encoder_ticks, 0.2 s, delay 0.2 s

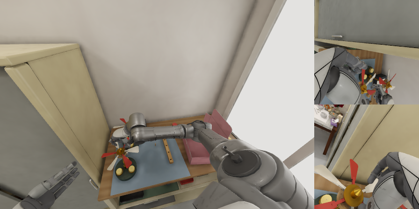R joints 39 44 -51 124 42 -67 29, 564 -75 1069, 2 4 -100, 68 73 4, 28, tips 15 20 123, 16 82 124, 7 47 80, -11 43 71. L joints 5 30 0 145 -135 79 -37, 465 114 1212, 54 -84 -1, -45 -30 84, 104, tips 9 10 133, 25 -112 135, 6 -113 135, -11 -113 131. Torso joints 908. Base. Camera 129 -48 1626, 69 -45 -56, -55 -84 0
2486,2544,1465,3460,2523,1281,2373,28,15,20,123,16,82,124,7,47,80,-11,43,71,2100,2387,2047,3692,510,2950,1629,104,9,10,133,25,-112,135,6,-113,135,-11,-113,131,908,0,0,2048

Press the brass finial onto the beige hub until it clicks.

2474,2653,1486,3462,2572,1351,2233,40,13,12,129,16,90,130,7,47,80,-11,43,71,2099,2387,2047,3693,510,2950,1629,104,9,10,133,25,-112,135,6,-113,135,-11,-113,131,908,0,0,2048
